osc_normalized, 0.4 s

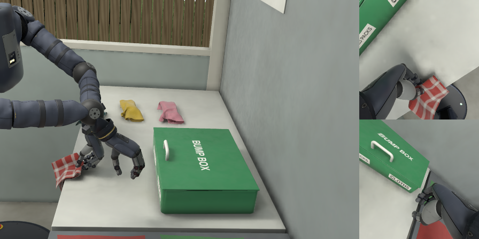R 577 -376 152, 0 0 -100, 100 9 0, 26, tips 15 27 125, 21 67 126, 4 67 125, -12 67 122, -28 69 109. L 393 -150 27, -60 -3 -80, -80 -4 60, 0, tips 13 -38 125, 22 -52 126, 4 -53 126, -13 -47 122, -28 -49 109. Base. Camera 684 -1540 832, 3 92 -39, 100 0 8

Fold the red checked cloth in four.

[0.000, 0.000, 0.000, 0.000, 0.000, 0.000, 0.46, 0.000, 0.000, 0.000, 0.000, 0.000, 0.000, 0.000, 0.000, 0.000, 0.000, 0.000, 0.000, 0.000, 0.000, 0.000, 0.133, 0.010, -0.023, -0.011, 0.063, -0.003, 1.00, 0.000, 0.000, 0.000, 0.000, 0.000, 0.000, 0.000, 0.000, 0.000, 0.000, 0.000, 0.000, 0.000, 0.000, 0.000, 0.000, 0.000, 0.000]
